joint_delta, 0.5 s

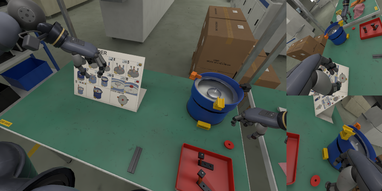R joints 60 69 -68 109 90 -52 -20, 497 -257 955, 1 0 -100, 59 81 0, 32, tips 15 14 124, 15 79 125, 6 44 74, -10 40 66, -21 39 59. L joints 72 87 -53 116 113 -74 -25, 419 329 1134, 0 0 -100, -57 82 0, 25, tips 15 -27 124, 23 -67 125, 6 -67 125, -10 -41 66, -22 -39 60. Torso joints 729. Base. Head 20 48. Camera 124 27 1439, 63 23 -74, 34 -94 0

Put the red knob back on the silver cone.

R417479448443480612429503t500498500i500503500m500500501r500500501l500500501 L500501500501500500500501t500501500i500500500l500500499 B500500500
